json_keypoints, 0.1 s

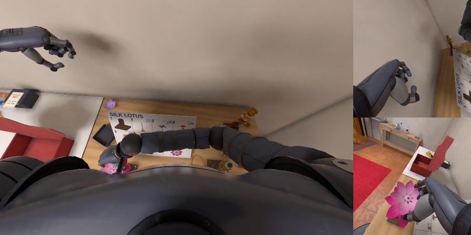R 142 271 201, -31 10 -95, 11 99 7, 46, tips 17 4 124, 15 87 125, 6 43 71, -10 40 63, -21 39 57. L 442 347 495, 15 -31 -94, -48 81 -35, 17, tips 17 -25 107, 17 -69 108, 6 -44 75, -10 -40 66, -21 -39 59. Base. Head 0 66. Camera 108 0 806, 41 0 -91, 0 -100 0
{"right": {"points": [178.4, 259.2, 314.6, 137.9, 238.3, 198.8, 145.5, 303.6, 203.1], "thumb": [17.3, 4.1, 124.1], "index": [15.2, 86.9, 125.4], "middle": [6.1, 43.3, 70.9], "ring": [-9.6, 40.4, 62.7], "little": [-21.1, 39.1, 57.0]}, "left": {"points": [424.1, 384.1, 607.4, 433.5, 361.4, 488.6, 451.1, 331.8, 501.3], "thumb": [17.0, -24.6, 106.7], "index": [17.0, -68.9, 107.8], "middle": [6.3, -43.7, 74.7], "ring": [-9.6, -40.4, 65.8], "little": [-21.2, -39.4, 59.2]}, "base": [0.0, 0.0, 0.000], "head": [0.001, 1.150]}

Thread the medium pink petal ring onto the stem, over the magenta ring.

{"right": {"points": [182.2, 259.2, 311.2, 140.5, 235.4, 195.8, 148.7, 305.0, 199.9], "thumb": [17.6, 0.9, 124.0], "index": [15.4, 90.3, 125.3], "middle": [6.2, 43.5, 71.6], "ring": [-9.6, 40.2, 63.1], "little": [-20.5, 39.1, 57.9]}, "left": {"points": [425.4, 384.2, 606.6, 434.7, 361.5, 487.7, 452.3, 331.9, 500.4], "thumb": [16.9, -24.7, 106.7], "index": [16.6, -69.4, 107.7], "middle": [6.3, -43.7, 74.8], "ring": [-9.6, -40.3, 65.1], "little": [-21.0, -39.4, 59.2]}, "head": [0.003, 1.150]}
